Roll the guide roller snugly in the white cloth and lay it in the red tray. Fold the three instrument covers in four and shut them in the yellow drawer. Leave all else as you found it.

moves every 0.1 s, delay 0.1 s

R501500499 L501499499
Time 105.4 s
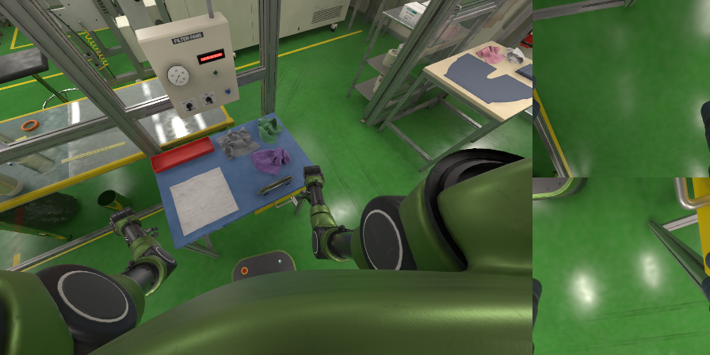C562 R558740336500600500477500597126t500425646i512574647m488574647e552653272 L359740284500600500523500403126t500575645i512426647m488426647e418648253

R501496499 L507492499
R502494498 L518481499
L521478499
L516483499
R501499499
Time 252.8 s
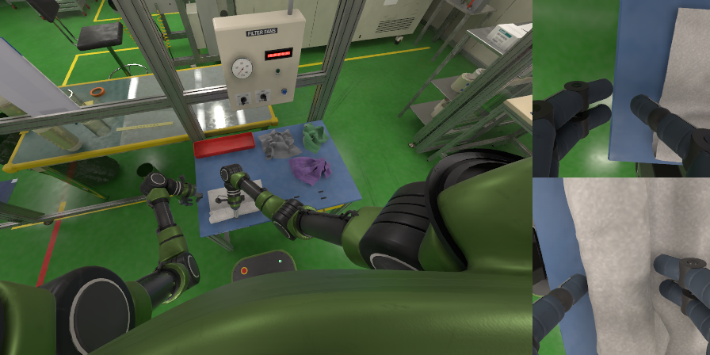C562 R461724322487599491477506597054t500465645i512534647m488538647e525647284 L412711329500600500597500523014t500516646i512485647m488485647e436652249

R502485498519500504500m500496499 L503500496
R503485498519500504500 L504500496
R506485499518500504500 L506499496
R510486500518500505500 L509499495
R517487503515499505500 L514499495
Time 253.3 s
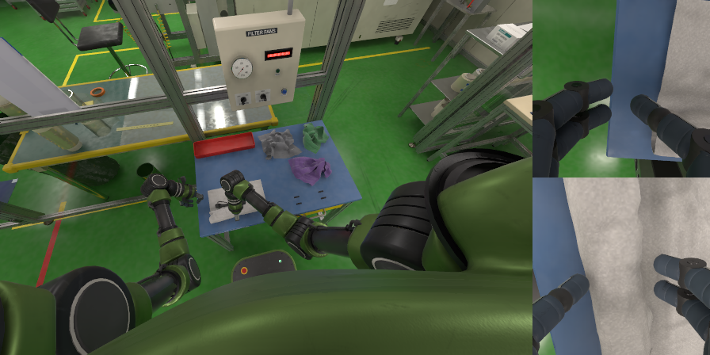C562 R462718322481597518477478595052t500465645i512534647m488534647e536652272 L413711328500600500597500523014t500516646i512485647m488485647e437653247

R524488506512499504500 L519499495
R532490509510499504500 L524499495
R537492511509500504500 L527499495
R539493511509500504500 L530500495
R540493512508500503500 L531500495
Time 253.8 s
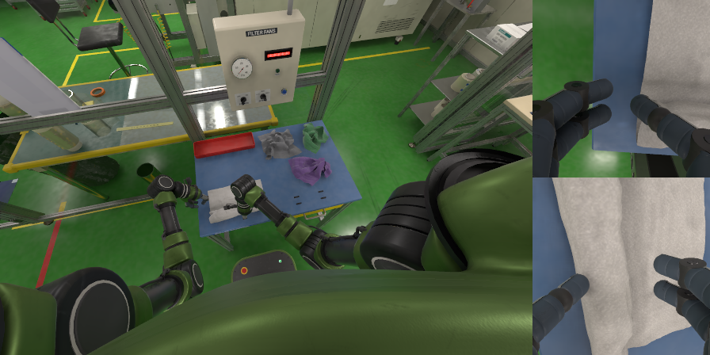C562 R475713326474590535478460589052t500465645i512534647m488534647e547654263 L423711326500600500597500523014t500516646i512485647m488485647e440654242

R540494512508499503500 L533500496
R540495512507499502500 L535500497
R540496512506500502500 L537500499
R540497512506500501500 L539500499
R539497512505500501500 L541500500
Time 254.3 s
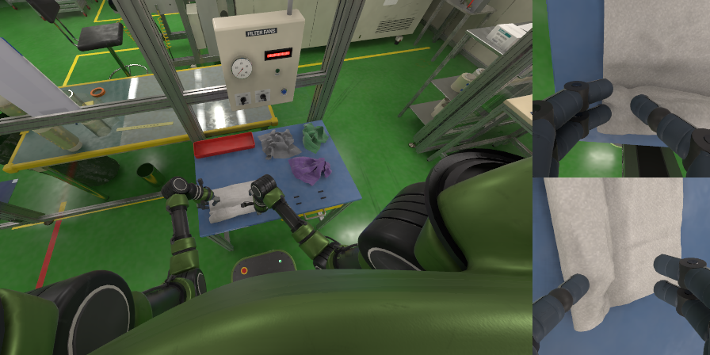C562 R491711332471586543479451585052t500465645i512534647m488534647e555654254 L437711325500600500597500523014t500516646i512485647m488485647e443654238

R539498512505500501500 L542501500
R539497512505501501500 L542501500
R538498511505501501500 L540501501
R527498508 L528500501
L515500500
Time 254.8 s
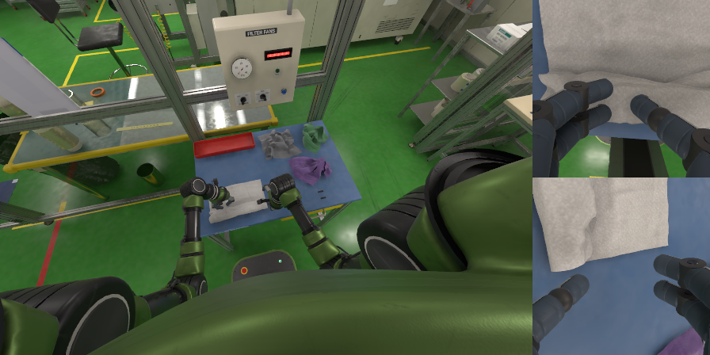C562 R505710337469582548480445581052t500465645i512534647m488534647e557653247 L452712326500600500597500523014t500516646i512485647m488485647e444654236

R504499501501500499500
hold
hold
L500499499
hold
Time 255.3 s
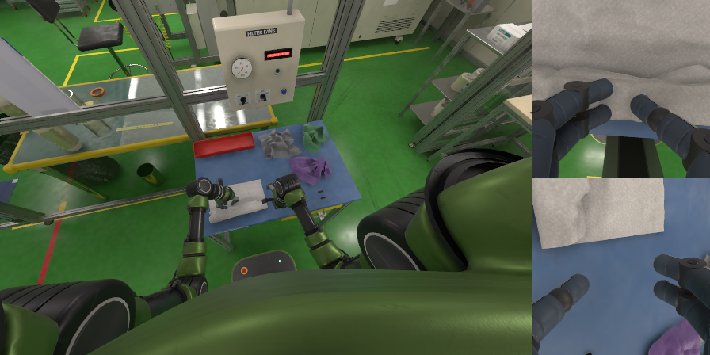C562 R507710338470582549480445581052t500465645i512534647m488534647e557653247 L455712326500600500597500523014t500516646i512485647m488485647e444654235

R500500499
R499501499
hold
hold
hold
L507502493
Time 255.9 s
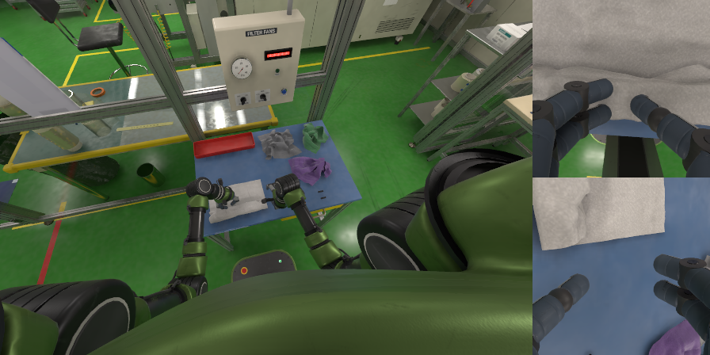C562 R507710338470582549480445581052t500465645i512534647m488534647e557653247 L455712326500600500597500523014t500516646i512485647m488485647e444654235

L513505488500499500500
L517508484
L516509485
L511509488
L507508491
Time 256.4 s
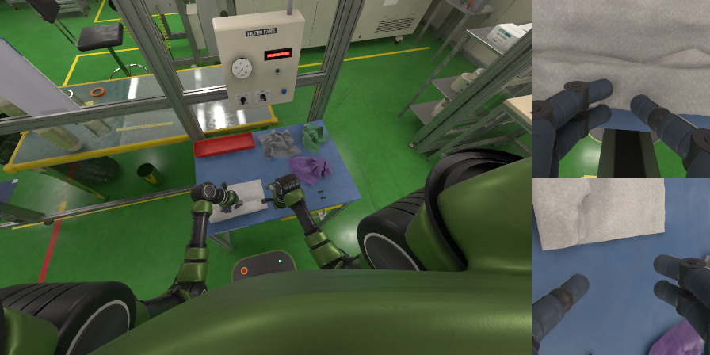C562 R507710338470582549480445581052t500465645i512534647m488534647e557653247 L460715321500600500597500524014t500516646i512485647m488485647e444654231

L504508493
L502508495
hold
hold
hold
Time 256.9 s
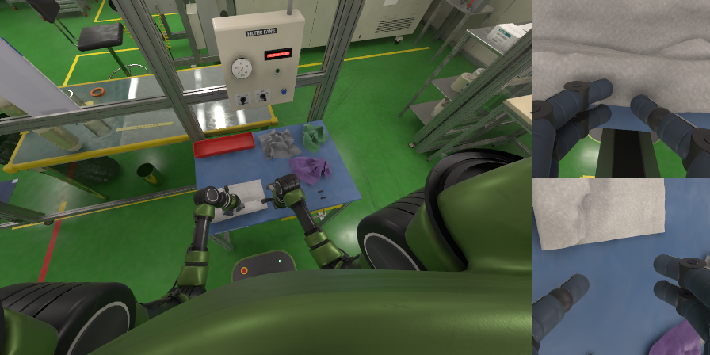C562 R507710338470582549480445581052t500465645i512534647m488534647e557653247 L461718319500600500597500524014t500516646i512485647m488485647e444654229

hold
L500500499
L500501499
hold
L500502499
hold
L500501499
Li500499500
L501500499499500500500
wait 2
L500500499
